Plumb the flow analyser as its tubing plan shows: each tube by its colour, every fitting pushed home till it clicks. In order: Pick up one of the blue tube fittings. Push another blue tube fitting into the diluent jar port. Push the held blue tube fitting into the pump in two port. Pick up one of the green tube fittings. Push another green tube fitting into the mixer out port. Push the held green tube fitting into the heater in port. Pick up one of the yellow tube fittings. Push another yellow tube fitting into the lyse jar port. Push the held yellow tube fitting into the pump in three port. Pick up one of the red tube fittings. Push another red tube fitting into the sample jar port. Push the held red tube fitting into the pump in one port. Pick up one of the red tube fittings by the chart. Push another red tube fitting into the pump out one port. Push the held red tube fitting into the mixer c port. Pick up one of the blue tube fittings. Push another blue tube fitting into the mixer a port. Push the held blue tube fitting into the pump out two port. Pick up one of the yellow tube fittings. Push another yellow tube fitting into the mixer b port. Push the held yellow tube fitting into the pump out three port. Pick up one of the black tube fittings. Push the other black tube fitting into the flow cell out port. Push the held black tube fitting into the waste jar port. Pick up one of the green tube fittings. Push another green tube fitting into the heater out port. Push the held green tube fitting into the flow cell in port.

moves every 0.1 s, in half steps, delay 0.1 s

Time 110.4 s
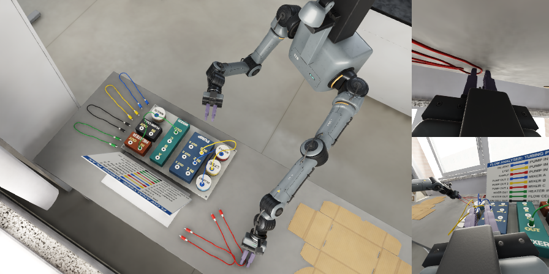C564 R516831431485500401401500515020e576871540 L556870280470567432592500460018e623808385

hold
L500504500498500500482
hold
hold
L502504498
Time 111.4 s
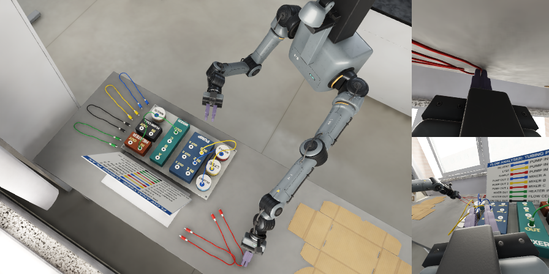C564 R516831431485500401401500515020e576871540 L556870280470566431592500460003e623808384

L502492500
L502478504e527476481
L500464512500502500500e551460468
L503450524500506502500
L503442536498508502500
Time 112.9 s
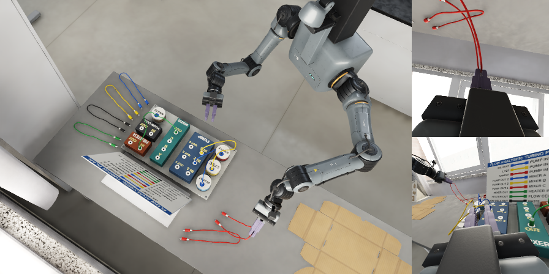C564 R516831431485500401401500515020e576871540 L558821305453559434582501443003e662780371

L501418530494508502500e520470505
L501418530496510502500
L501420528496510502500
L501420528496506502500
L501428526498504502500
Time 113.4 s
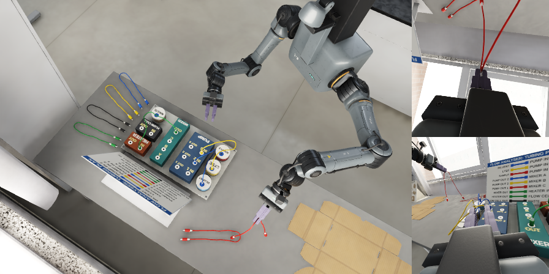C564 R516831431485500401401500515020e576871540 L558798313447555436577500436003e667773372

L499438522498504500500
L501458516
L500472510
L500488504
hold
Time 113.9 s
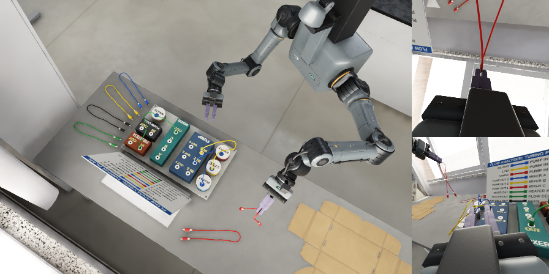C564 R516831431485500401401500515020e576871540 L558788317446554436576499435003e666769373

hold
hold
hold
hold
hold
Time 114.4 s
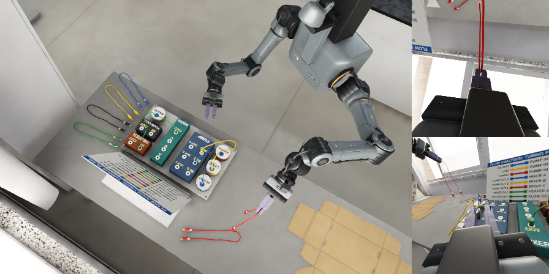C564 R516831431485500401401500515020e576871540 L558788317446554436576499435003e666769373

hold
hold
hold
hold
hold
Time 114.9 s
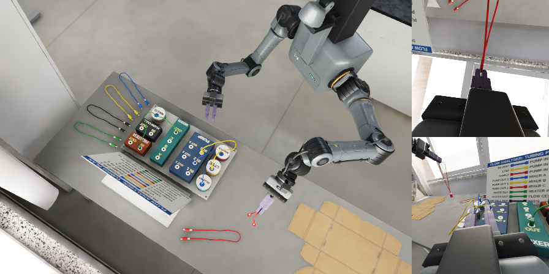C564 R516831431485500401401500515020e576871540 L558788317446554436576499435003e666769373

hold
hold
hold
hold
hold
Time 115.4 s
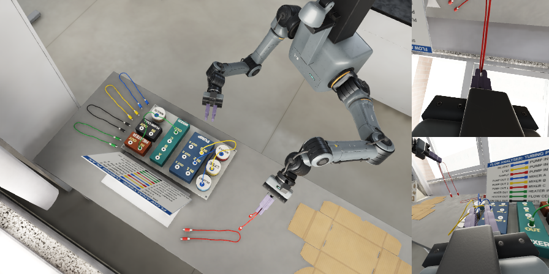C564 R516831431485500401401500515020e576871540 L558788317446554436576499435003e666769373

hold
hold
hold
hold
hold
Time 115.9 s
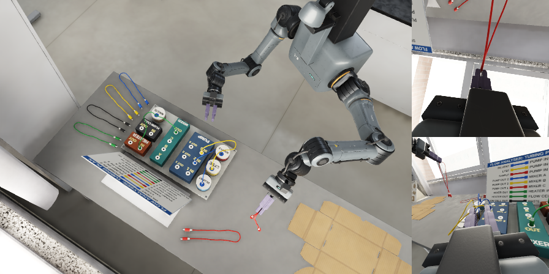C564 R516831431485500401401500515020e576871540 L558788317446554436576499435003e666769373

L498500512
L497502524500498500500
L494502544500494500500
L488504562502492500500e484480509
L487506579502490500500
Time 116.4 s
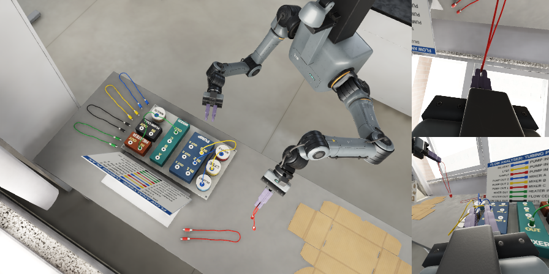C564 R516831431485500401401500515020e576871540 L557788326448554434578500438003e664767374

L485506589502488498500e467466519
L484508593502488498500e461448530
L484506593502488498500e460432542
L486508593502488498500e456426554
L488508593502488498500e454424564
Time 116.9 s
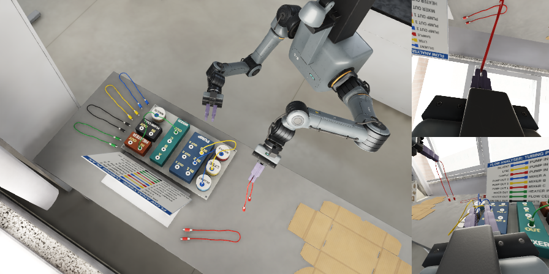C564 R516831431485500401401500515020e576871540 L553790352455556430584500446003e654752384

L488506593502488498500e451424574
L488508591502488498500e451430580
L493516578502490500500e461444576
L502524562502492500500e472458563
L519538537502494498500e487482531
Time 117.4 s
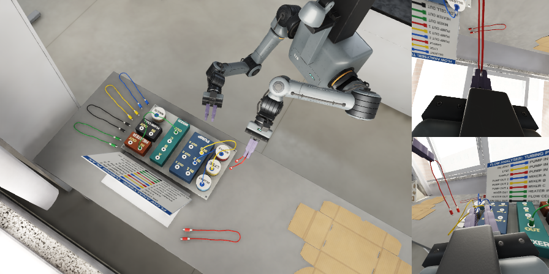C564 R516831432485500401401500515020e576871540 L551794374463557426589500455003e643735404

L533552513502496498500e502502496
L546560488504498498500e519514471
L555560472504500498500
L563556464506500498500
L568550459506500498500
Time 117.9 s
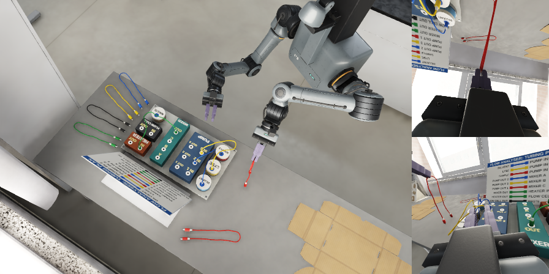C564 R516831431485500401401500515020e576871540 L564810371465560428590500457003e649739396

L570546457506500496500
L570544455508500496500
L568548455510500496500
L564556455510500496500
L558562458510500496500
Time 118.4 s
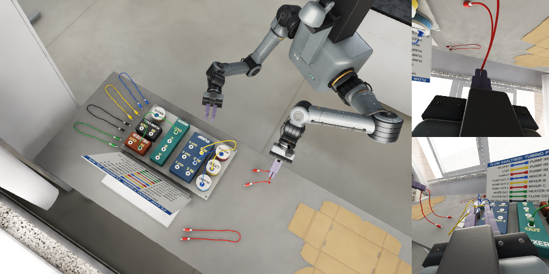C564 R516831431485500401401500515020e576871540 L583823359468567433590500457003e669751382

L555568462512500494500e562580456
L549574466512500494500e556586460
L543578468512500496500e551588468
L537580473512500496500e543590474
L531582479510500494500e535584481
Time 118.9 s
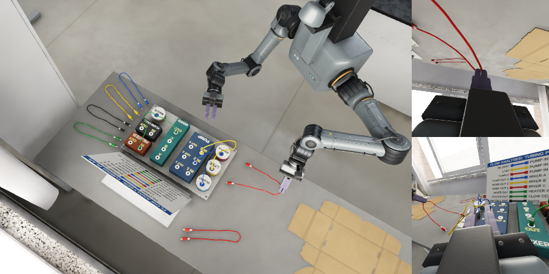C564 R516831431485500401401500515020e576871540 L596844349471576441590500457003e684774372

L523574485508500496500e526562489
L516568489508500498500e516546493
L508560494506500498500e504538494
L502554498506500498500e496534494
L498546500504500498500e494522496
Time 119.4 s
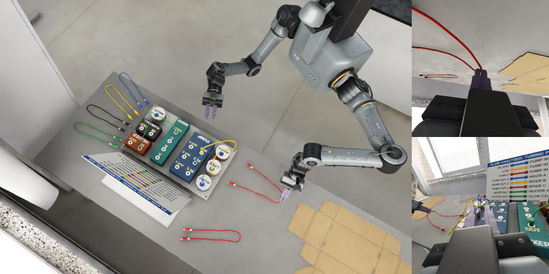C564 R516831431485500401401500515020e576871540 L600863347474580446590500457003e687787370

L498540500504500498500e496516498
L498528502e496512498
L500516500502500500515
L500508500
hold
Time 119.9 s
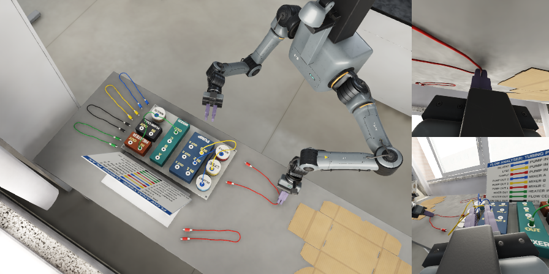C564 R516831431485500401401500515020e576871540 L600870347475582448590500457006e686790370

hold
L500496500
L502484504
L504468508
L506448512
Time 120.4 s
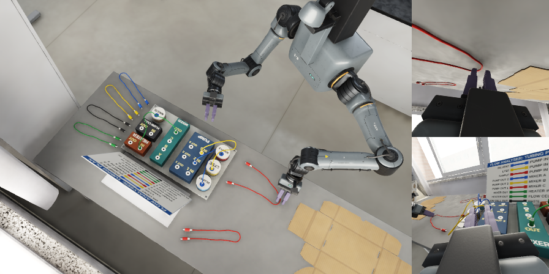C564 R516831431485500401401500515020e576871540 L600866348475582448590500457018e687789370

L507436516
L507444514
L504460510
L502480504
hold
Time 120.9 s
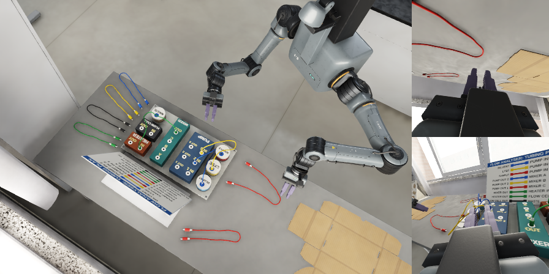C564 R516831431485500401401500515020e576871540 L602854351475582448590500457018e689787371

hold
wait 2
R510500500502500506500 L496500506502508500503
R522500499503500516500 L490500512504520500500
R538500497505502530500 L485502523506532500500
R554500494508502542500 L479504533508544500500
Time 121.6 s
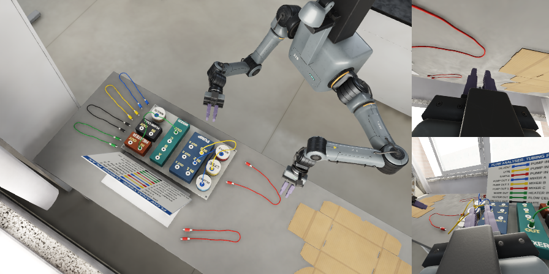C564 R519831431485500401402491515020e578873541 L600853353470583453585501448021e692789371

R566500493508500552500 L475504539508554502500
R574500493508500560500 L472502541508560506500
R578500491510502564500 L472502543508562508500
R580500491510502564500 L472502545506562510500
R578498491510502564500 L472504543503562516500
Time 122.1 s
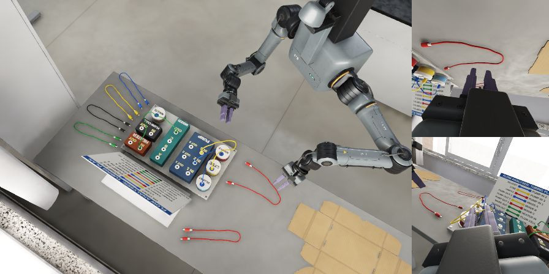C564 R539831429483501401421440513020e586877548 L593854364449584481546508412021e702795374

R578500493510502562500e533512519 L474506543501562518500
R580500493510500562500e533512517 L476508543499560520500
R578500491510500564500 L476510543499558524500
R571502485510502560500 L476512541497556528500
R565508479510502554500 L478514541497554530500
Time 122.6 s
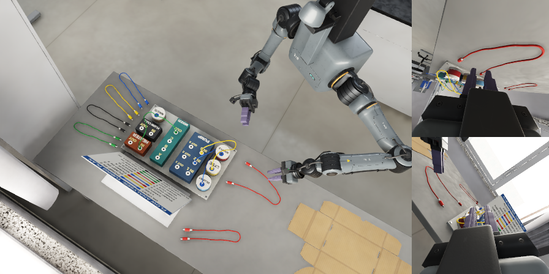C564 R561831427482500402470405505020e594880553 L585856376433572515489510401021e706798375

R553514474508500544500 L477514539497548528500
R535518469505500530500 L477514539497538524500
R517518471503500516500 L481510533497524518500
R505514478500500508500 L487508523498512510500
R502508488 L494506512500506504500
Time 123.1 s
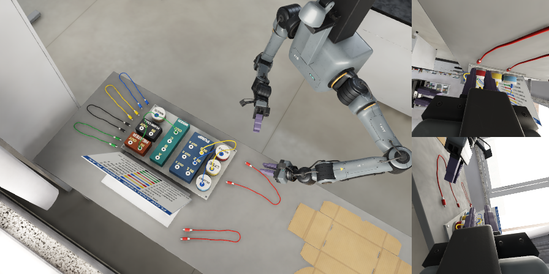C564 R571835419481500402499400500020e596880550 L580860386428558537454500411021e703798374

hold
hold
R500500500 L490504504500502500500
L476508511500504500500
L463514517502506500500
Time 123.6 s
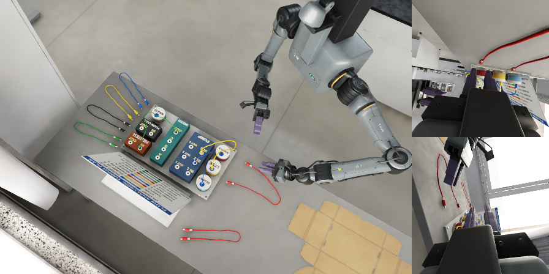C564 R571836418481500402500400500020e596880550 L578861387428557539452499413021e699798373

L453520520502510498500e435486483
L455522520500510498500e435486485
L463522517500506500500e448492490
L476522511e468502493
L488522506e482504495
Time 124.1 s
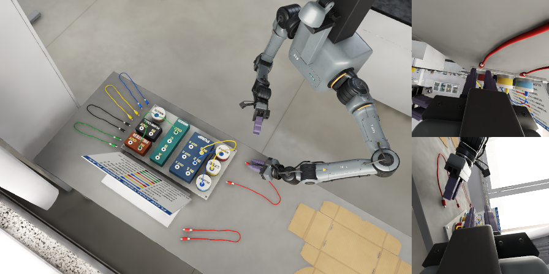C564 R571836418481500402500400500020e596880550 L566866392432557545445501416021e684796369

L496516502e494508496
L498508502e498508500
Le502506498
hold
hold
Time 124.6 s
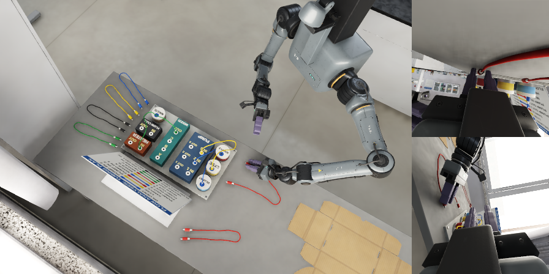C564 R571836418481500402500400500020e596880550 L565869393431557545446501416021e683797369

L502500500500502500479
hold
hold
hold
hold
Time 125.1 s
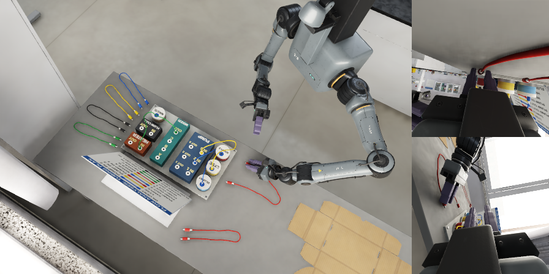C564 R571836418481500402500400500020e596880550 L566869393432557545445501417012e683797369

hold
R500500498 L500498500
R498500490 L500486500500498500500
R495500480 L500470498500494500500
R495498464 L502446494498488500500
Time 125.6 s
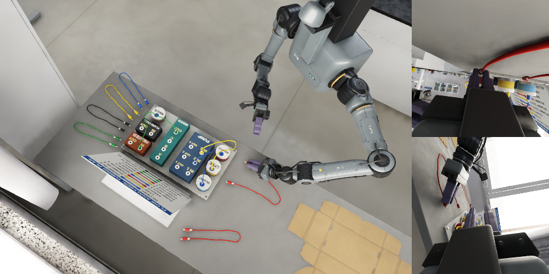C564 R571836416481500402500400500020e596880548 L566866393431557544447501415011e685797369

R492500450 L506426490498482498500
R490500442 L513418483500474498500
R488500440e498486446 L519414479500468500500
R490500442 L521416479500468500500
R492500448 L519424481500470500500
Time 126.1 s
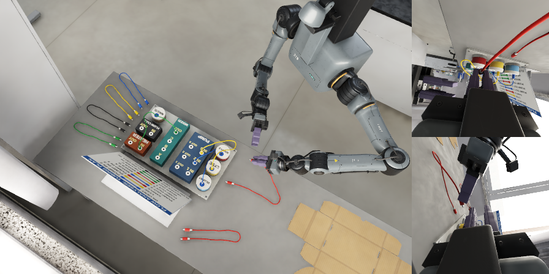C564 R568836401482500402500400500020e594876534 L570844389422558525470500405011e699796373

R492498460 L513442485500478502500
R493500474 L508462492500486502500
L504482498
R500500498
L500500500
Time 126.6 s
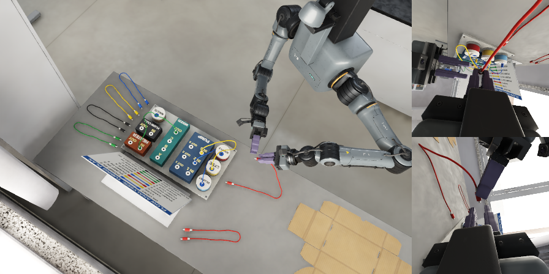C564 R567836395481500402500400500020e593874529 L572835386420557515481500402011e703796374

hold
R500500498
R498500490
R495500480e479488487
R493498470e467482483
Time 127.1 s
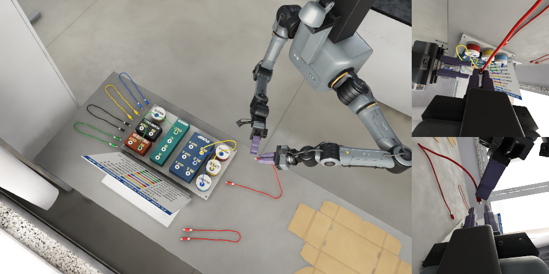C564 R566836392481500402500400500020e591873528 L572835386420557515481500402011e703796374

R491500466502500500500e475480477
R493500472e489486478
R499500482
hold
R500500498
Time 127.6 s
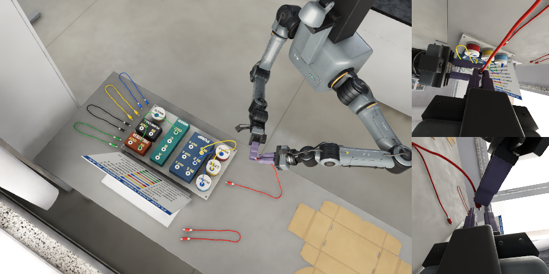C564 R565836386481500402500400500020e588869523 L572835386420557515481500402011e703796374

R498500500500500500480
hold
hold
hold
hold
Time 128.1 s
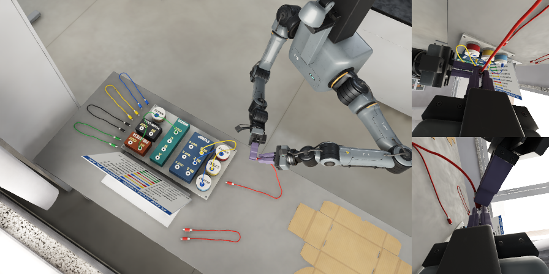C564 R565836386481500402500400500004e588869523 L572835386420557515481500402011e703796374

hold
hold
hold
L500500500500498500510
hold
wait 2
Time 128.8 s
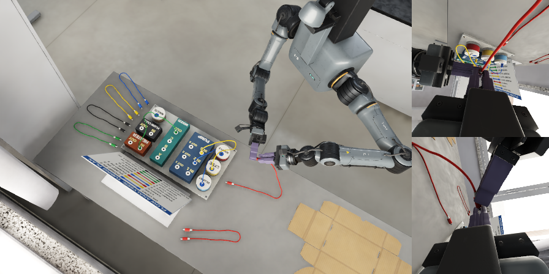C564 R565836386482500402500400500004e588869523 L572835386419557515482500402019e703796374

hold
hold
L506496500
L514490497
R502500504 L518486491
R502500510 L517486479500502500500
